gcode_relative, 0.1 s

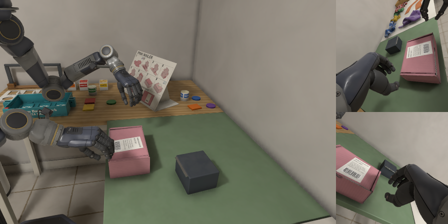R 386 -128 137, 44 3 -90, 90 -2 44, 24, tips 16 27 124, 21 66 125, 4 66 125, -12 67 121, -27 68 109. L 495 160 172, 11 -18 -98, -50 84 -21, 30, tips 15 -25 124, 21 -69 125, 4 -70 125, -13 -70 122, -27 -72 109. Base. Camera 428 -674 554, 25 85 -45, 96 -26 4

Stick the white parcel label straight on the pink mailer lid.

T1 G91 G1 X-1.6 Y-4.0 Z3.3 A0.0 B0.0 C0.0 S29.2
T1 M100 (thumb) -0.4 -4.5 0.0
T1 M100 (index) 0.3 4.6 0.1
T1 M100 (middle) 0.0 5.7 0.3
T1 M100 (ring) 0.0 4.8 0.0
T1 M100 (little) -0.6 5.5 0.1
T2 G91 G1 X-0.4 Y3.1 Z2.7 A0.0 B0.0 C0.0 S34.5
T2 M100 (thumb) -0.1 4.6 -0.5
T2 M100 (index) 0.0 -4.5 0.0
T2 M100 (middle) 0.0 -5.0 -0.1
T2 M100 (ring) 0.0 -4.5 0.0
T2 M100 (little) 0.0 -4.7 0.0
